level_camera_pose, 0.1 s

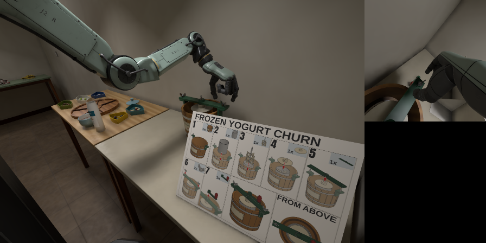R 157 274 721, 1 100 0, 85 -1 -53, 42, tips 29 15 148, 18 98 149, 8 53 89, -13 49 80. Base. Camera 505, -5 46 89, 99 10 0
R539569430501600500585499447042t500500500i500500500m500500500r500500500 B500500500

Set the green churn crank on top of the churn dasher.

R539566430500600500585499447052t491491501i501508501
